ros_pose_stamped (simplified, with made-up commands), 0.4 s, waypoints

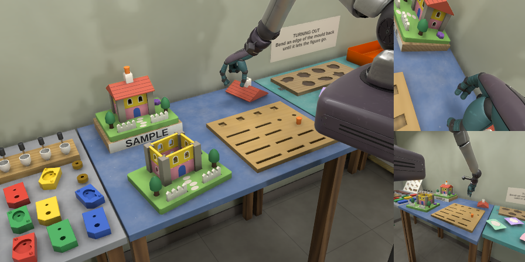R 672 -185 104, 0 1 -100, 93 36 0, 45, tips 15 17 125, 24 77 125, 6 76 125, -10 41 65, -21 39 59. Base. Camera -181 748 671, 64 -56 -52, -67 -74 -4
pose: {position: {x: 0.6722, y: -0.1847, z: 0.1040}, orientation: {x: -0.564, y: -0.825, z: -0.005, w: 0.004}}
gripper: {position: 0.0447}
thumb: {thumb_x: 0.0152, thumb_y: 0.0170, thumb_z: 0.1246}
index: {index_x: 0.0240, index_y: 0.0769, index_z: 0.1254}
middle: {middle_x: 0.0060, middle_y: 0.0765, middle_z: 0.1254}
ring: {ring_x: -0.0100, ring_y: 0.0405, ring_z: 0.0655}
little: {little_x: -0.0214, little_y: 0.0389, little_z: 0.0591}
base: {forward: 0.0000, left: 0.0000, turn_left: 0.000}

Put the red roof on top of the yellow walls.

pose: {position: {x: 0.7312, y: -0.3277, z: 0.0789}, orientation: {x: -0.721, y: -0.693, z: -0.001, w: -0.001}}
gripper: {position: 0.0446}
thumb: {thumb_x: 0.0151, thumb_y: 0.0172, thumb_z: 0.1246}
index: {index_x: 0.0246, index_y: 0.0769, index_z: 0.1252}
middle: {middle_x: 0.0060, middle_y: 0.0767, middle_z: 0.1254}
ring: {ring_x: -0.0101, ring_y: 0.0404, ring_z: 0.0652}
little: {little_x: -0.0212, little_y: 0.0389, little_z: 0.0591}
base: {forward: 0.0000, left: -0.0001, turn_left: 0.000}
